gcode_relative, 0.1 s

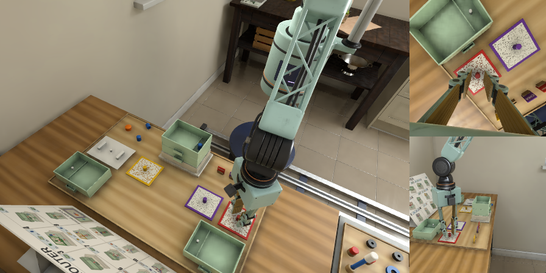R 925 72 46, 0 0 -100, -71 -71 0, 34. Base. Camera 1316 78 784, -63 -26 -73, -47 88 9

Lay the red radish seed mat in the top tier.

G91 G1 X-0.2 Y0.1 Z-0.7
